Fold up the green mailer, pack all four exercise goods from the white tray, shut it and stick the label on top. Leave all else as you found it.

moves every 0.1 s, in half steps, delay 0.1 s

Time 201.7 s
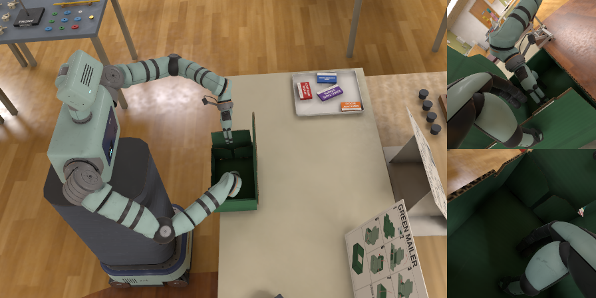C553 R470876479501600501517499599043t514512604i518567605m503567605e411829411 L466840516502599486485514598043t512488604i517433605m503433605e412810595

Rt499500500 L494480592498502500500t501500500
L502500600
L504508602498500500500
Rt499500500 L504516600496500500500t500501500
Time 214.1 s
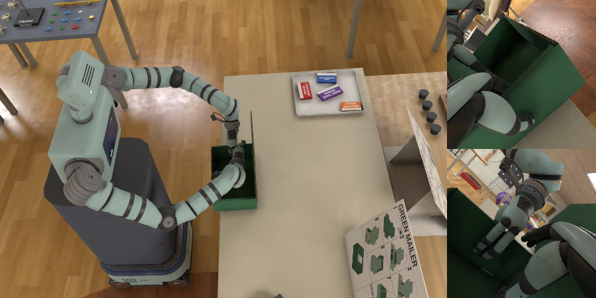C553 R478860505510588546519453586081t513490603i518589604m503590605e410834425 L469871518500600500495500600006t513468604i517450605m504449604e413820586

R473426451494510502500 Lt505471484i499520490m500511494
R466444431490518504500
R464458419488522506500 L498496498m500511495
R464466415488524506500 L500496500
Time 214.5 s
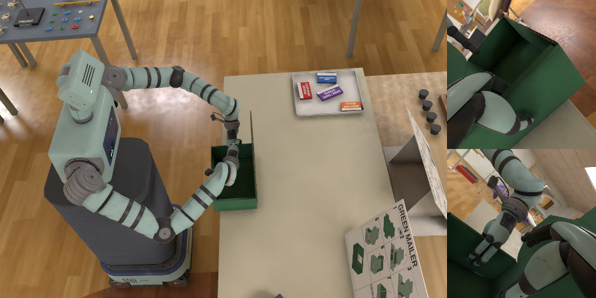C553 R473846494513590541526457586081t513490603i518589604m503590605e409831409 L469871518500600500495500600004t513467603i517451604m504450603e413820586

R466470413488526506500 L508496502t504472484
R466470413486526508500 L518496506
R464470413488526508500e464470431 L530496509
R464472413490528510500e460470435 L540498511500502498500
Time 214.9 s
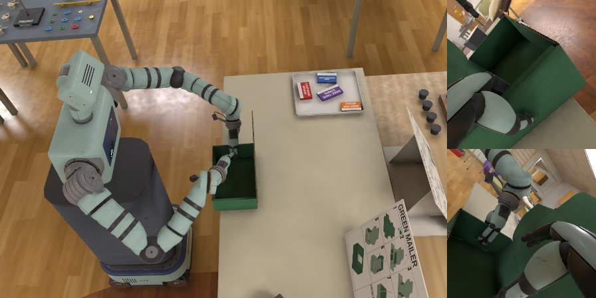C553 R466839475515594529545467583081t513490603i518589604m503590605e402825391 L471871519500600500496500600004t512467603i518451604m503450604e414820585

R466472413490530510500e461462437 L544498513
R466470413490530510500e459454439 L546496515i499518491m501512494
R466470413490530510500e457448441 L544496513502500500500
R466470413490530510500e455444445 L540496513
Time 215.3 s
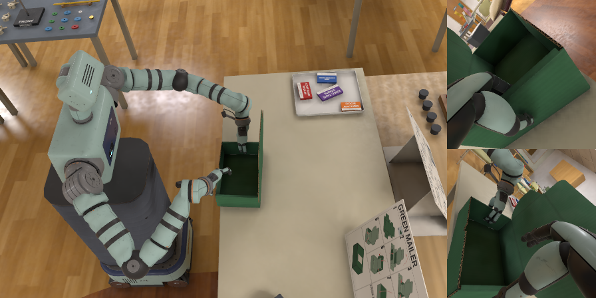C553 R458834455514597519565476572081t513490603i518589604m503590605e392817376 L481871521500600499497501600004t511467603i518452604m503450604e419818578

R466470413490532510500e451440449 L532496511500500498500
R464470413490532512500e447436455 L524496509
R464470413490530512500e443428459
R466472421490528510500e445426467 L500496502
